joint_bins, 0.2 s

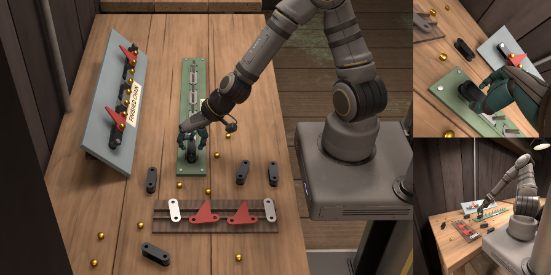R joints 66 31 58 133 -122 16 97, 460 -43 44, 2 -1 -100, 100 0 2, 20, tips 12 17 104, 13 62 105, 5 36 60. Torso joints 580. Base. Camera 439 958 984, -1 -74 -67, -100 2 0

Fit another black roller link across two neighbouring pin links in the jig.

115 110 116 125 146 111 121 64 128 128 128 128 128 128 128 128 128 128 128 128 128
